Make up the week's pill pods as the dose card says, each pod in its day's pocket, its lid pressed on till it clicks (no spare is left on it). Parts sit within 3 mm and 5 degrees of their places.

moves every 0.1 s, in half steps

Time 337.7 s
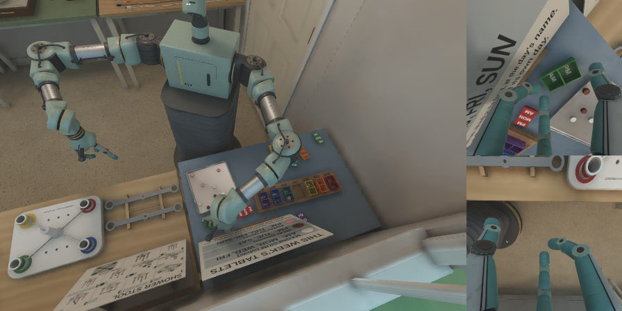C562 R368714362500600500402500522062t500415646i513508647m486508647e339645426 L507727292500600500400500509061t500585646i513492647m487492647e556649339

L504514501500498500500
L504524501
L502526501
L501524503
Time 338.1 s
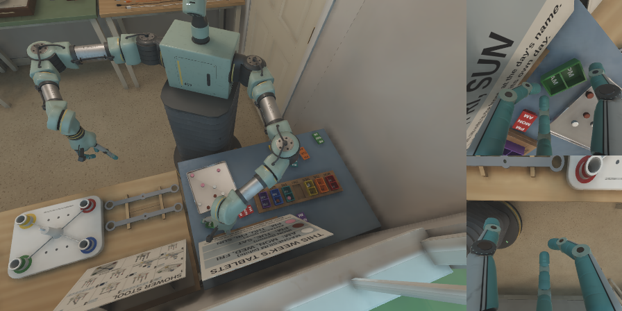C562 R368714362500600500402500522062t500415646i513508647m486508647e339645426 L507731292500600500400500508061t500585646i513492647m487492647e556651339

L501520503
hold
hold
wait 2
Lt500491501
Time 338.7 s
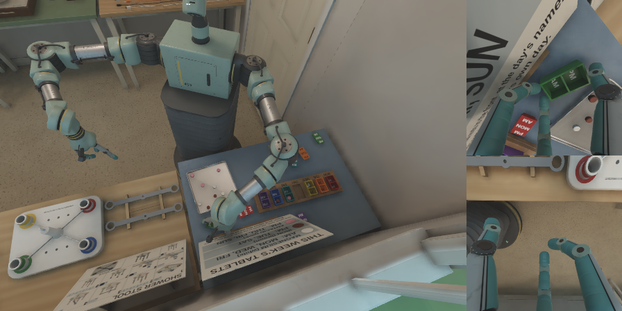C562 R368714362500600500402500522062t500415646i513508647m486508647e339645426 L507733292500600500400500508061t500585646i513492647m487492647e555652339

hold
Lt500490500
Lt500487499
Lt500487498i501501499
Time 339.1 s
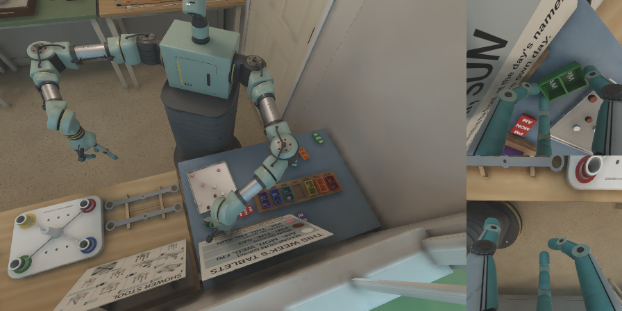C562 R368714362500600500402500522062t500415646i513508647m486508647e339645426 L507733292500600500400500508055t500575646i513491647m487491647e555652339

Lt500485498m499502499
Lt500481499i501505498m499505498
Lt500481502i500508498m499509497
Lt500482505i500512497m499513496
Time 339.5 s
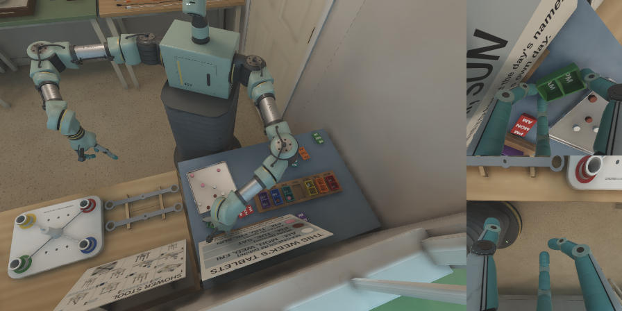C562 R368714362500600500402500522062t500415646i513508647m486508647e339645426 L507733292500600500400500508054t500568643i514488647m486488647e555652339

Lt500486507i499517497m499517496
hold
hold
hold
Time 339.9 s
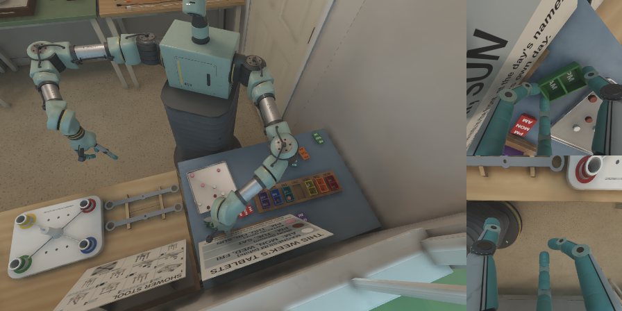C562 R368714362500600500402500522062t500415646i513508647m486508647e339645426 L507733292500600500400500508054t500574647i513492647m485493646e555652339

hold
L503490503
L503480503
L510454506500494500500
L523434513501486498500
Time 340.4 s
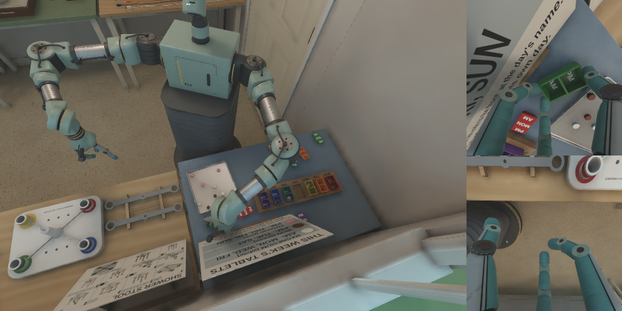C562 R368714362500600500402500522062t500415646i513508647m486508647e339645426 L507730292500600500400500507054t500574647i512493647m485493646e556651339

L552426526501468498500
L582432542501450496500
L615454559503430497500
L636474571504416495500
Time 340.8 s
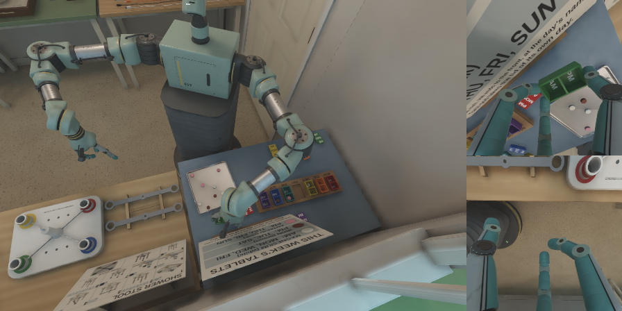C562 R367714362500600500402500522062t500415646i513508647m486508647e339645426 L518720297501600501401502484054t500574647i512493647m485493646e568644343

L648490578503408493500
L654496580503404493500
L654496580501402492500
L655496583501402492500
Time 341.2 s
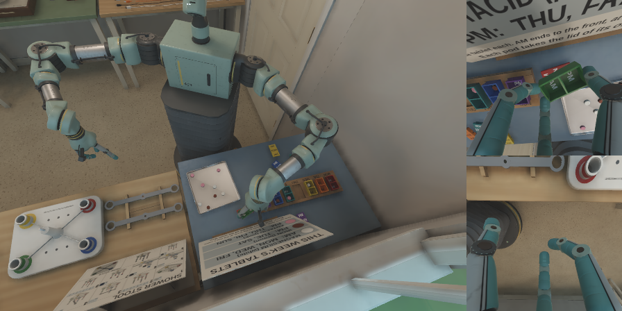C562 R368714362500600500402500522062t500415646i513508647m486508647e339645426 L538719308504600503418505443054t500574647i512493647m485493646e589644356

L655498583502402490500
L655498583500402489500
L653498582500402489500
L652498579498402489500
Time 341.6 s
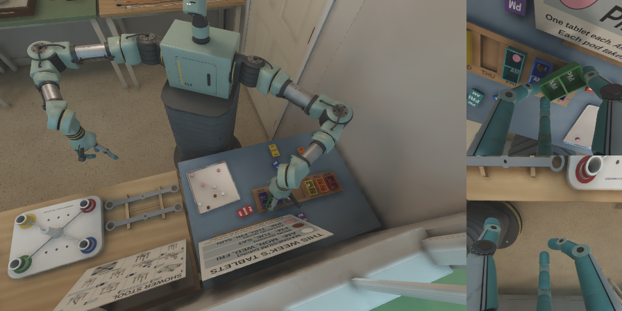C562 R368714362500600500402500522062t500415646i513508647m486508647e339646426 L563719321506600506460508409054t500574647i512493647m485493646e606646373

L644502576498408489500
L632510570498416489500
L605520557499434491500
L576528542498452493500
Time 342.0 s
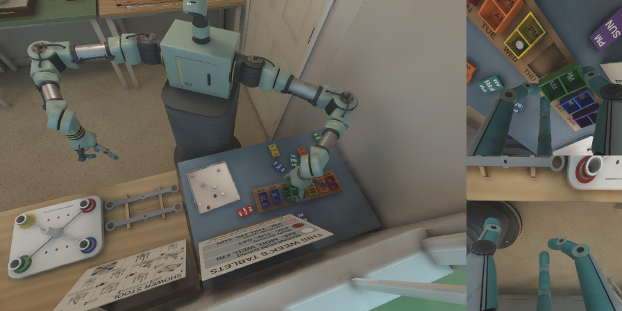C562 R368714362500600500402500522062t500415646i513508647m486508647e339646426 L588720334508599508514507401054t500574647i512493647m485493646e616649390

L544526525500472496500
L521520512
hold
hold
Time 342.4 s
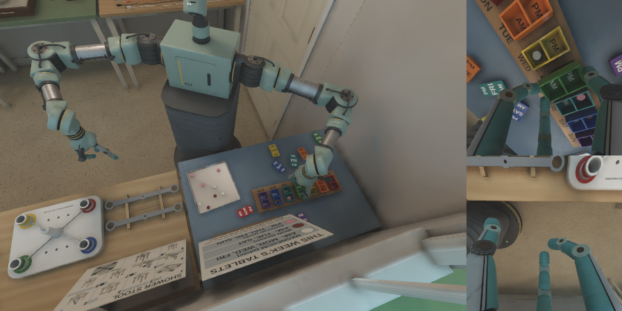C562 R368714362500600500402500522062t500415646i513508647m486508647e339646426 L593724337509599509526507404054t500574647i512493647m485493646e617650394

hold
L499498502
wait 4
L497496503
hold
hold
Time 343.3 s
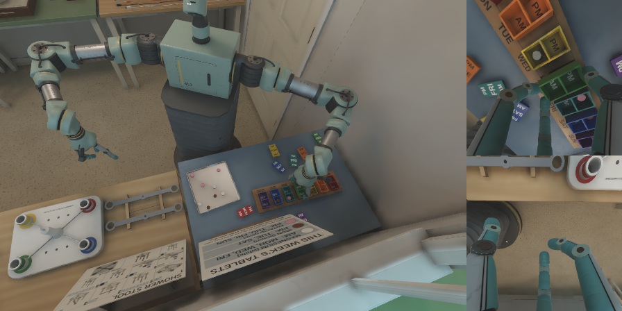C562 R368714362500600500402500522062t500415646i513508647m486508647e339646426 L593725337509599509526507404054t500574647i512493647m485493646e617650394

hold
L499500502501502498500
L500502500503504497500
L500506500
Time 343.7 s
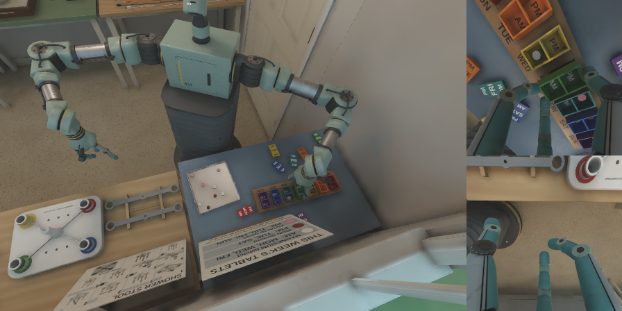C562 R368714362500600500402500522062t500415646i513508647m486508647e339646426 L593725337510599510525507403054t500574647i512493647m485493646e617650393

L499506502
L501506503
L499506502
L498504499
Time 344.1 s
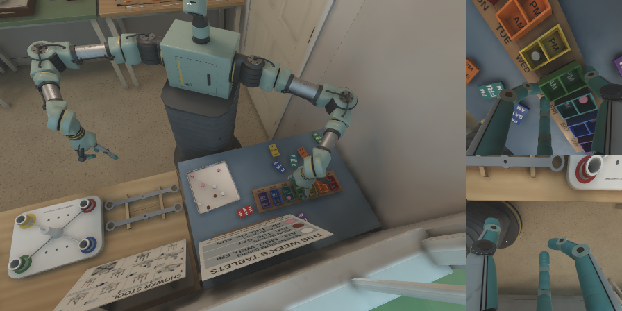C562 R368714362500600500402500522062t500415646i513508647m486508647e339646426 L593727337511599511524508403054t500574647i512493647m485493646e617650392

L496502499
L496502499
hold
L498504499497500501500
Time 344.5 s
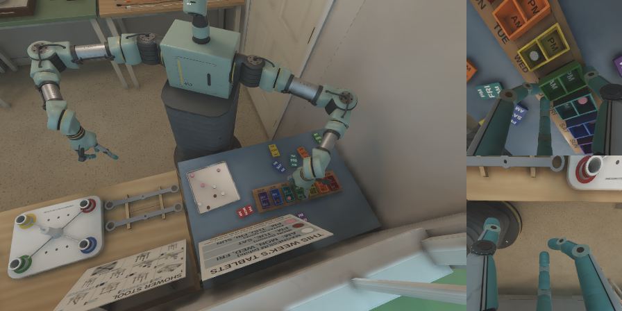C562 R368714362500600500402500522062t500415646i513508647m486508647e339646426 L593727337511599511525508403054t500574647i512493647m485493646e616650392

L499504502497500503500
L500506504493500508500
L502508505489502513500
L503508508486502514500
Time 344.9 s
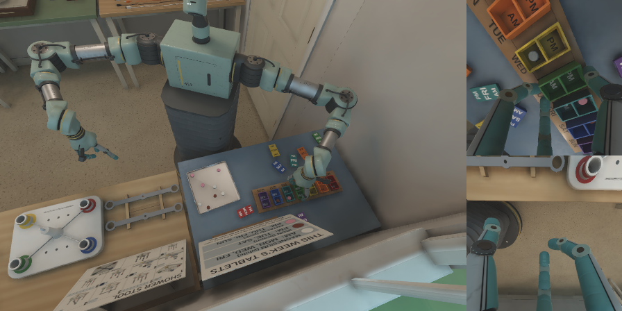C562 R368714362500600500402500522062t500415646i513508647m486508647e339646426 L593728337508599507525505403054t500574647i512493647m485493646e617651394

L504504506486502514500
L502500505
hold
hold
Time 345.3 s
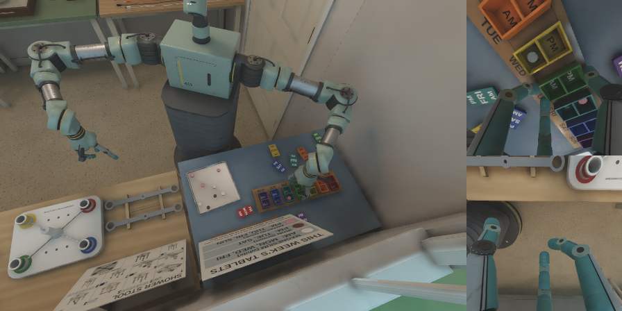C562 R368714362500600500402500522062t500415646i513508647m486508647e339646426 L594730337502600502524501403054t500574647i512493647m485493646e619651398

L499496502499500502500
hold
hold
hold
Lt500498503i502499500m503499501
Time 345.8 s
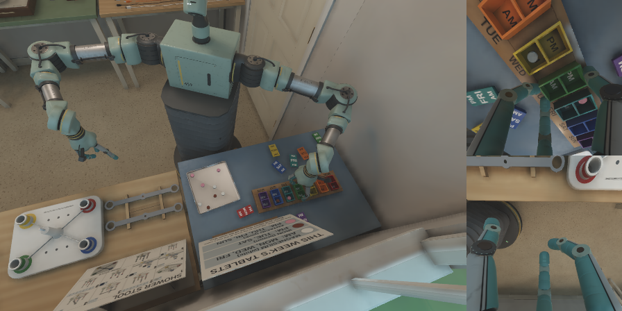C562 R368714362500600500402500522062t500415646i513508647m486508647e339646426 L594729337501600502524501403054t500574647i512493647m485493646e619651399

Lt500490505i503499500m504498501
Lt500485506i504499500m506497501
Lt500487506m504500501
Lt500492504i501504499m503504499
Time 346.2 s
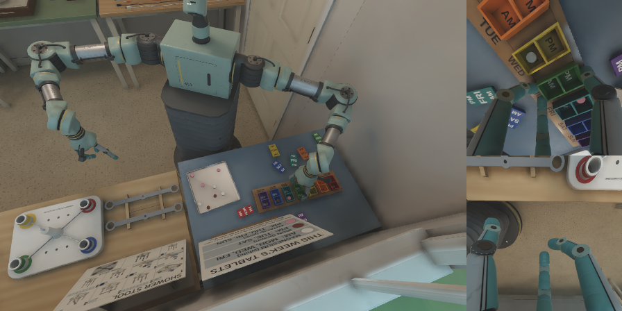C562 R368714362500600500402500522062t500415646i513508647m486508647e339646426 L594729336501600501524500403056t500572651i515489647m489488648e619651399

Lt500501501i498508499m500508498
hold
hold
L499502502t500514493i497500500m498501499
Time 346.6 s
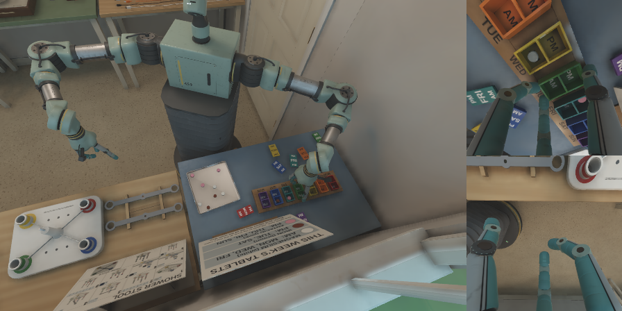C562 R368714362500600500402500522062t500415646i513508647m486508647e339646426 L593729337501600501524500403056t500578650i515493647m488492647e619651399

Lt500510494i497499499m497500498
Lt500507495i496499499m496499498
Lt500504497m497499497
Lt500501500i499500499m498499499
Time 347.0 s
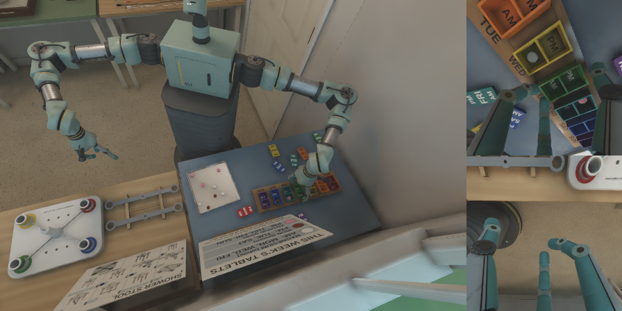C562 R368714362500600500402500522062t500415646i513508647m486508647e339646426 L593730337501600501524501403063t500587644i511491646m485492645e619651399

Lt500500501i501502499m500500501
L499496504t500498502i503502500m502500503
L499498508i504503500m502501502
L499496508i505503501
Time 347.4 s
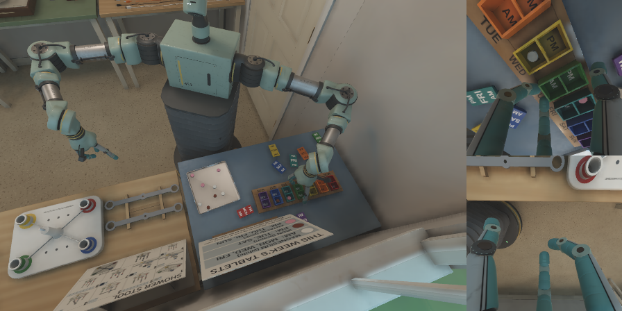C562 R368714362500600500402500522062t500415646i513508647m486508647e339646426 L593730337501600501524501403064t500587645i513492646m485491647e619651399

Li504502501
Li503500502
Li500498502m501500500
Li497498500
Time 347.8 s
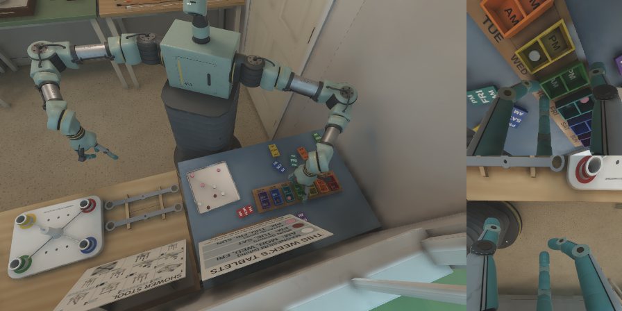C562 R368714362500600500402500522062t500415646i513508647m486508647e339646426 L593729338501600501524501403065t500587646i517494648m486492647e619651400

Lt500499500
L499494504t500498501
L499480504t500498500
L499468504t500499500
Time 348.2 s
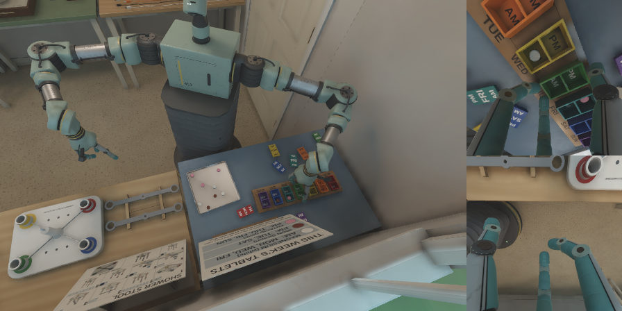C562 R368714362500600500402500522062t500415646i513508647m486508647e339646426 L593729338501600502524501403062t500585646i514492647m487492647e620651400

L499464504500506500500
L497468507500516500500
L494472510500540500500
L491474518500566500500
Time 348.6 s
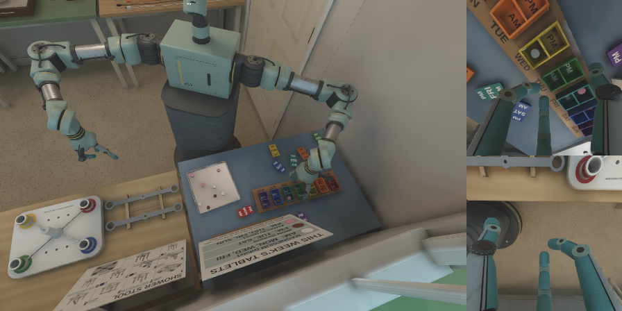C562 R368714362500600500402500522062t500415646i513508647m486508647e339646426 L593724339501600501516501401061t500585646i514492647m487492647e620651401

L487482523499594502500
L483488528501616503500
L482494531501628503500
L481496533501634503500
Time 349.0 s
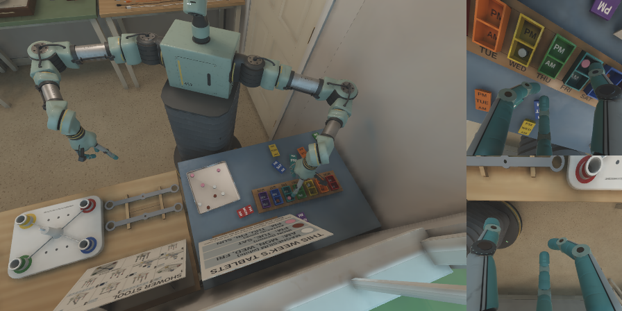C562 R368714362500600500402500522062t500415646i513508647m486508647e339646426 L591722342501600501460501408061t500585646i514492647m487492647e621650404

L480498535499638502500
L478498535499638502500
L479498533499638502500
L479496533500638500500e502502511
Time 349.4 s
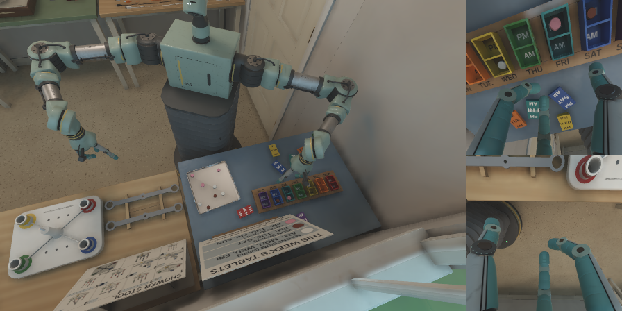C562 R368714362500600500402500522062t500415646i513508647m486508647e339646426 L587722347500600500408500461061t500585646i514492647m487492647e622650408

L479498533500638500500e502504511
L479498533500636500500e500504511
L482502531501632503500e500500511
L485508528501618503500e499500508
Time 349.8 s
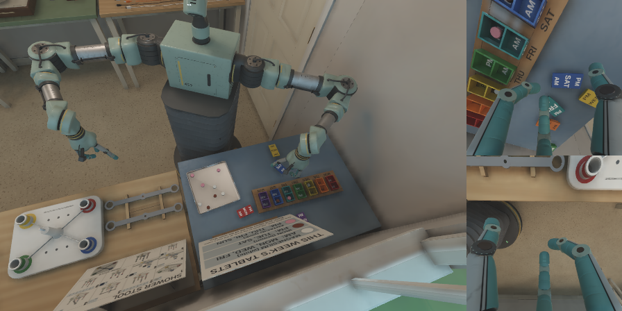C562 R368714362500600500402500522062t500415646i513508647m486508647e339646426 L584722352500600500406500534061t500585646i514492647m487492647e622651410

L487522523499594502500e499502504
L491530518500568500500
L494528510500540500500
L496520505
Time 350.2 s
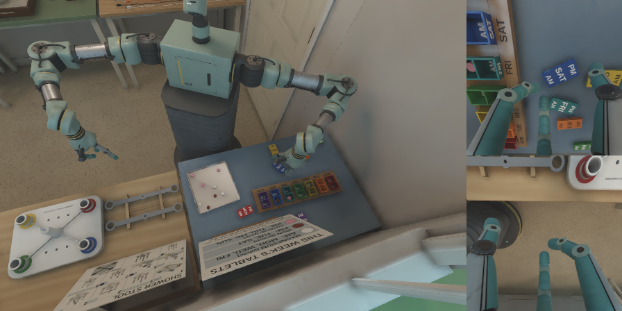C562 R368714362500600500402500522062t500415646i513508647m486508647e339646426 L582726355500600500430500571061t500585646i514492647m487492647e622651411

hold
hold
hold
hold
L501506503
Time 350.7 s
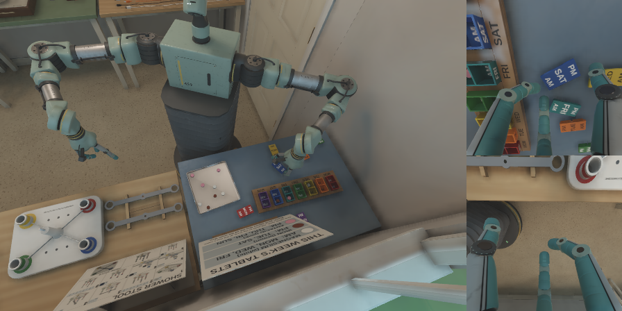C562 R368714362500600500402500522062t500415646i513508647m486508647e339646426 L582728355500600500432500573061t500585646i514492647m487492647e622651410

L501514503
L501526503
L499532502
L499534502
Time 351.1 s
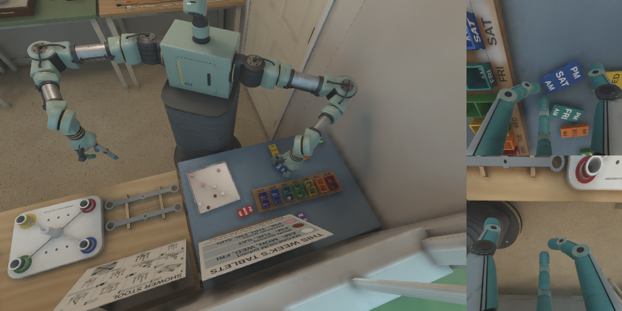C562 R368714362500600500402500522062t500415646i513508647m486508647e339646426 L582732355500600501432500573061t500585646i514492647m487492647e622651409

L499528502500502500500
hold
L500508500
hold
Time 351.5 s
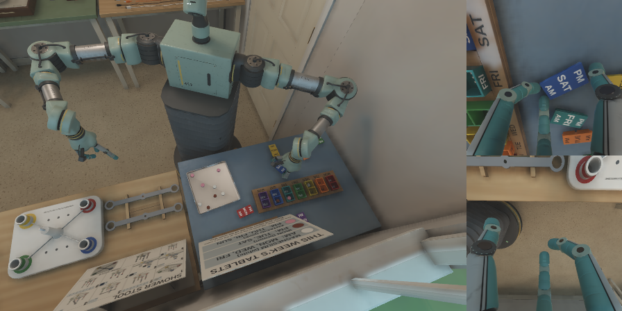C562 R368714362500600500402500522062t500415646i513508647m486508647e339646426 L582735355500600501432499574061t500585646i514492647m487492647e622651408

hold
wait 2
Lt500491500i499500499
hold
Lt500489501
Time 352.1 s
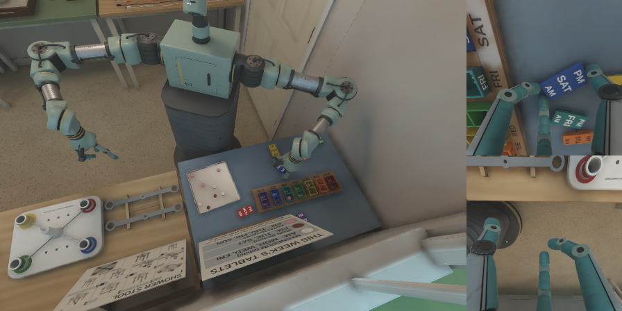C562 R368714362500600500402500522062t500415646i513508647m486508647e339646426 L582735355500600501432499574056t500578646i513492646m487492647e622651408

Lt500485500
Lt500481499i501501500
Lt500481498i501503500m499502499
Lt500480498i501507500m499506498
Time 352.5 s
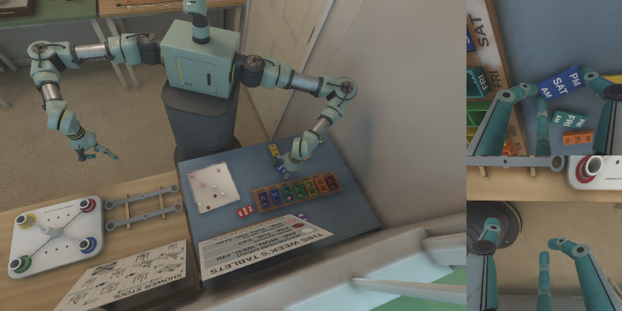C562 R368714362500600500402500522062t500415646i513508647m486508647e339646426 L582735355500600501432499574054t500570645i514488647m487488647e622651408

L501498503t500482501i500512499m499512497
Lt500483505i500517498m499517497
Lt500486506i499519496m500519496
hold
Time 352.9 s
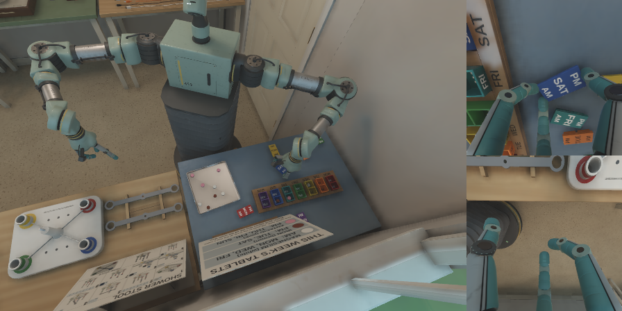C562 R368714362500600500402500522062t500415646i513508647m486508647e339646426 L582735355500600500432500574053t500571646i513491648m486491647e622651408

hold
hold
hold
L499488502
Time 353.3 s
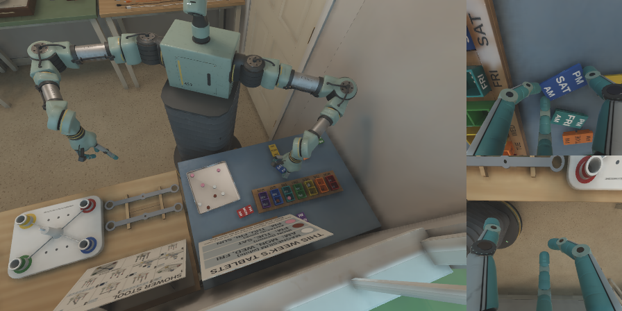C562 R368714362500600500402500522062t500415646i513508647m486508647e339646426 L582735355500600500432500574053t500574646i513494647m486494647e622651408

L499476502500498500500
L496452499498490499500
L495430496500478500500
L489424485501454498500
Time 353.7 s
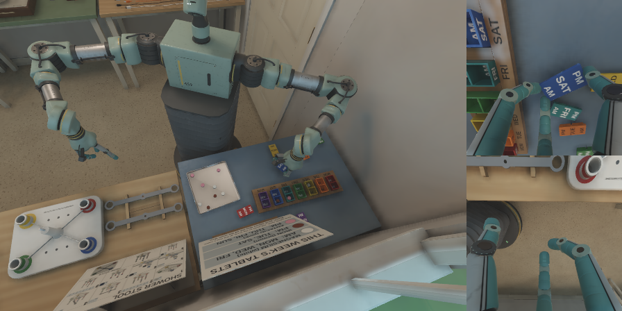C562 R368714362500600500402500522062t500415646i513508647m486508647e339646426 L582728355500600500427500569053t500574646i513494647m486494646e622651409

L483434478501428496500
L475456469502402494500
L472476461502382494500
L471490459501372492500
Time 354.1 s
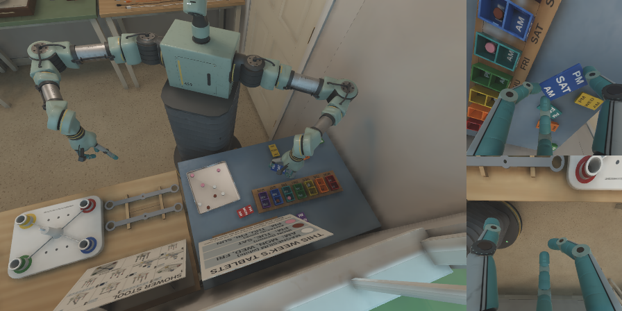C562 R368714362500600500402500522062t500415646i513508647m486508647e339645426 L578721349502600502403501523053t500574646i513494647m486494646e621650404

L469496458501366492500
L469498458499364491500
L467496457497364490500
L469498458496364488500e471498429
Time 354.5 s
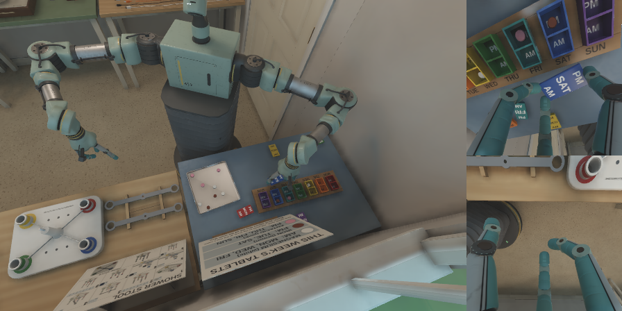C562 R368714362500600500402500522062t500415646i513508647m486508647e339646426 L574721343504600504409506459053t500574646i513494647m486494646e617651393

L467498457496364488500e471496431
L467496457494364487500
L469498458494366487500
L470496461492372486500
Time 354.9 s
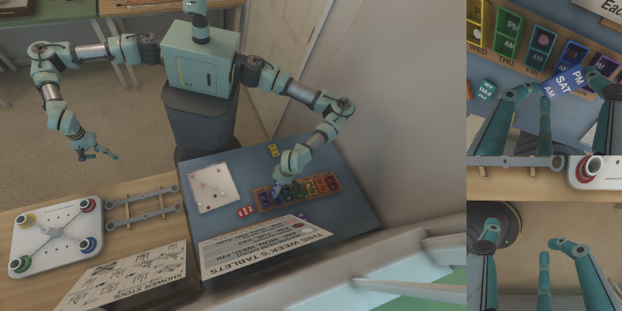C562 R368714362500600500402500522062t500415646i513508647m486508647e339646426 L569721335508599507470509405053t500574646i513494647m486494646e612650383

L473498464494382487500
L477502472494404489500
L484506479495428492500
L489508489496458494500
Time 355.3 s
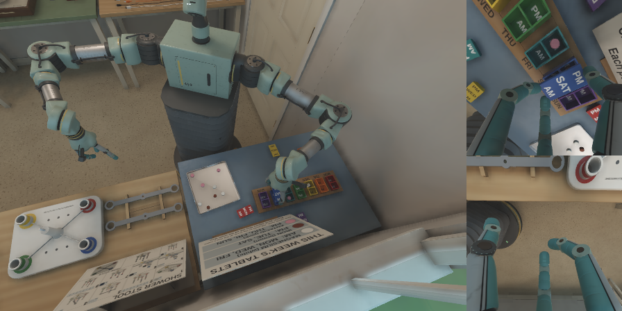C562 R368714362500600500402500522062t500415646i513508647m486508647e339646426 L565722331510599509522506403053t500574646i513494647m486494646e608652376

L495508496499478497500
hold
hold
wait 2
L502500501503502499500
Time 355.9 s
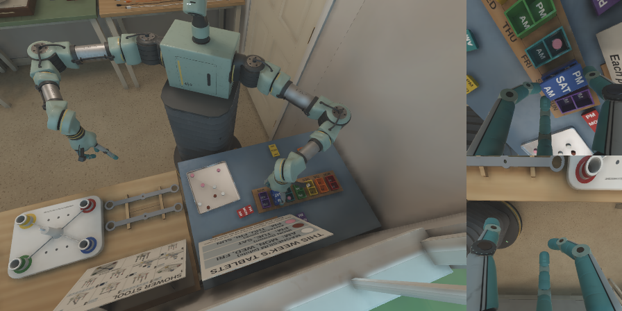C562 R368714362500600500402500522062t500415646i513508647m486508647e339646426 L565723330510599509528506404053t500574646i513494647m486494646e607653375

L502502501505504498500
L502506501505504498500
L502508501
L501508503
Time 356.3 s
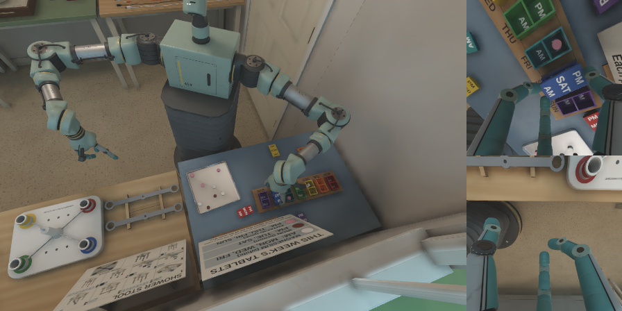C562 R368714362500600500402500522062t500415646i513508647m486508647e339646426 L565724330511599511526508404053t500574646i513494647m486494646e606653374

L499506502
L498504499
L497502497
L499502497499500502500
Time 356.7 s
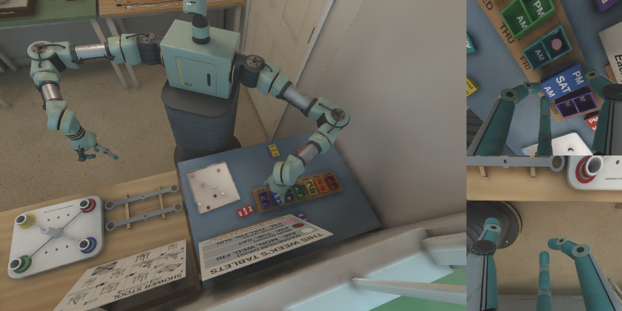C562 R368714362500600500402500522062t500415646i513508647m486508647e339646426 L565725330511599511526508404053t500574646i513494647m486494646e606653373

L500502500496500505500
L503504503492500510500
L504504506489500513500
L504504506488500515500
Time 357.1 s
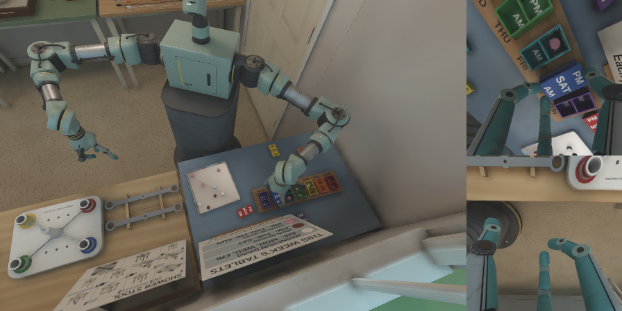C562 R368714362500600500402500522062t500415646i513508647m486508647e339646426 L565726329507599508526506404053t500574646i513494647m486494646e608654376

L502502505489500513500
hold
hold
hold
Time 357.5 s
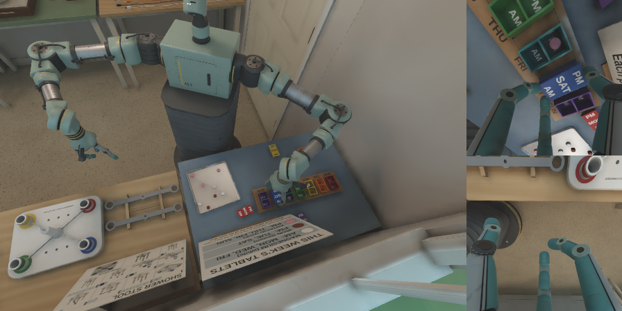C562 R368714362500600500402500522062t500415646i513508647m486508647e339646426 L565727330502600504525503403053t500574646i513494647m486494646e610654379

hold
hold
Lt500498503i501497499m502497500
L501498503t500490505i501496498m502495500
Lt500486507i501495498m503495501
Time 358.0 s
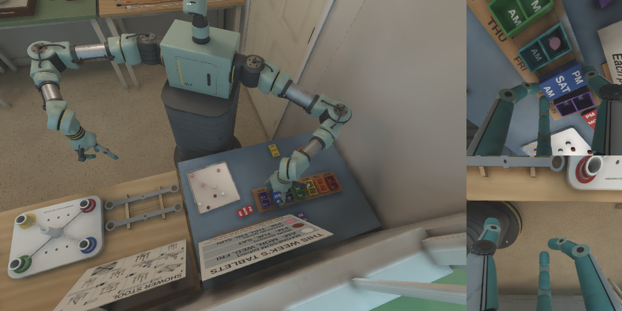C562 R368714362500600500402500522062t500415646i513508647m486508647e339646426 L565727330502600503525503403055t500575648i513491646m487491647e610654380

hold
Lt500492504i500502500m500501500
L499500508t500504500i500507501m499506499
L499500508502500501500
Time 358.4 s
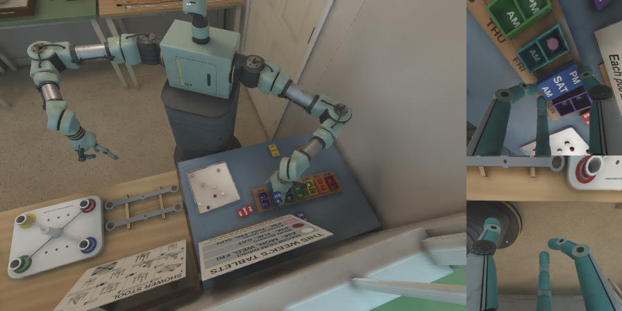C562 R368714362500600500402500522062t500415646i513508647m486508647e339646426 L565727329502600502525502403056t500573651i514489646m488489647e610654380

hold
Lt500522488i499502500m499502499
Lt500522488i498501500
Lt500521487i498499500
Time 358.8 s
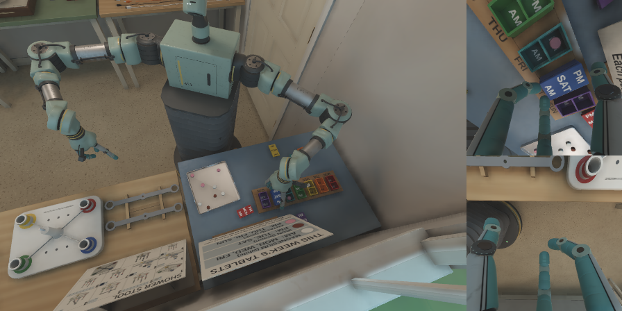C562 R368714362500600500402500522062t500415646i513508647m486508647e339646426 L565727330502600503525503403066t500593642i513493647m486493646e610654380

Lt500501499i499499500m500499500
Lt500493505i500498500
Lt500490506i501499500
L499498504t500491505i501500500
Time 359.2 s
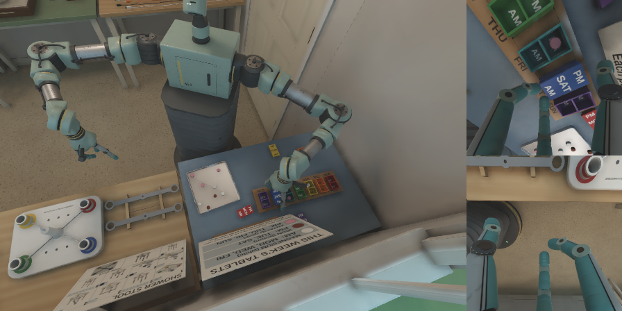C562 R368714362500600500402500522062t500415646i513508647m486508647e339646426 L565727330502600503525503403066t500593642i513492647m486492646e610654380

L499498508t500493503
L499494508
L500486506
L500480506
